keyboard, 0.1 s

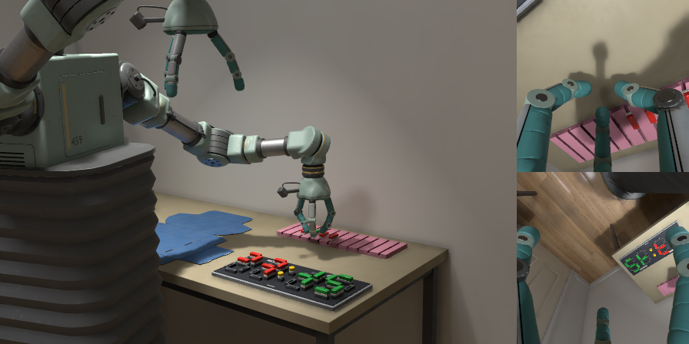R -118 83 1158, 0 100 0, 35 0 94, 142, tips 0 -82 147, 71 41 147, -71 41 147. L 135 521 1686, 0 100 -1, -76 1 65, 31, tips 0 23 147, 20 -12 146, -20 -12 146. Base. Camera 590, -1 21 98, 100 3 0

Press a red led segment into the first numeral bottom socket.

L> a2 w26 x1
